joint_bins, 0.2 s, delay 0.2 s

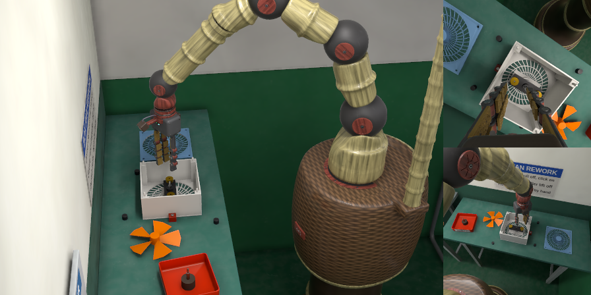R joints 35 18 34 88 1 40 126, 504 -326 129, 0 1 -100, -32 95 0, 41. Torso joints 250. Base. Camera 962 1227 1344, -31 -75 -59, -92 38 0

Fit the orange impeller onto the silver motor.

112 128 128 128 128 128 144 79 128 128 128 128
